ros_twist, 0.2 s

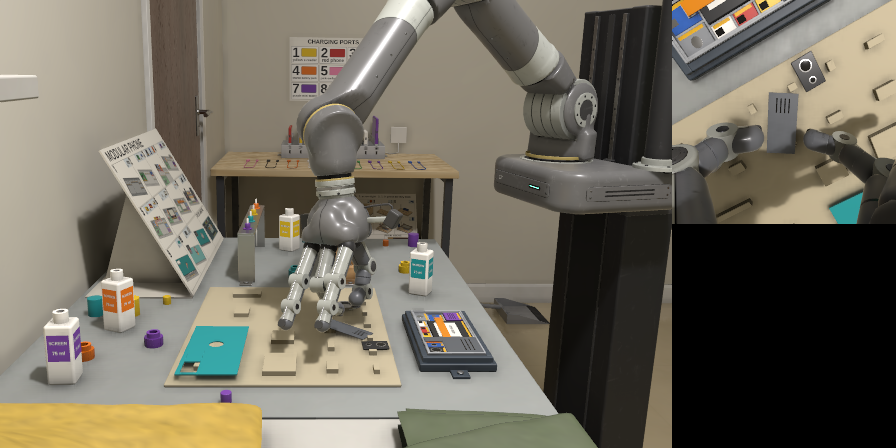R 605 276 44, -7 15 -99, 72 69 5, 38, tips 0 -32 158, 30 125 157, 0 29 160, -30 125 157. Camera 914 1213 407, -29 -93 -23, -96 29 2

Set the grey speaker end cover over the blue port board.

twist: {linear: {x: 0.002, y: 0.000, z: -0.004}, angular: {x: -0.02, y: 0.03, z: 0.01}}
gripper: {position: 0.037}
thumb: {thumb_x: 0.000, thumb_y: 0.000, thumb_z: 0.000}
index: {index_x: 0.000, index_y: 0.000, index_z: 0.000}
middle: {middle_x: 0.000, middle_y: 0.000, middle_z: 0.000}
ring: {ring_x: 0.000, ring_y: 0.000, ring_z: 0.000}
